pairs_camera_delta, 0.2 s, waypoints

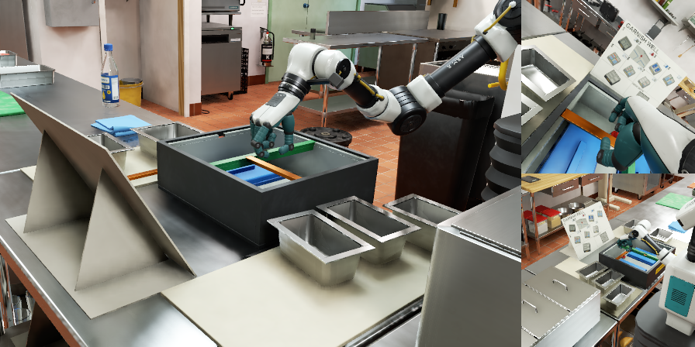R 27 -34 1112, -3 95 32, -77 18 -61, 17, tips 17 24 107, 17 70 108, 6 44 74, -10 40 66, -22 39 60. Base. Camera 1395, 4 -94 -35

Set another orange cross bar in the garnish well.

position x=+1 y=-17 z=-6 rotation rx=+0.1 ry=+0.0 rz=-0.1 grip=+1 thumb thumb_x=-1 thumb_y=-1 thumb_z=+0 index index_x=+0 index_y=-1 index_z=+0 middle middle_x=+0 middle_y=+0 middle_z=+0 ring ring_x=+0 ring_y=+0 ring_z=+0 little little_x=+1 little_y=+0 little_z=+0 | base forward=+0 left=+0 turn_left=+0.0
